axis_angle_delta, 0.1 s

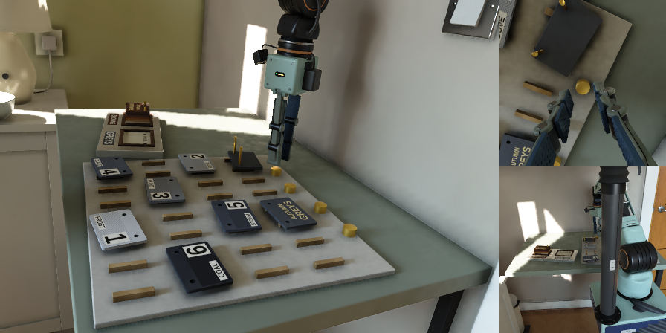R 648 15 57, 0 0 -100, 87 49 0, 31. Base. Camera 195 -588 319, 50 78 -37, 86 -50 11

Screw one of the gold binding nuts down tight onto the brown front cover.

position: -0.1 0.3 -1.2
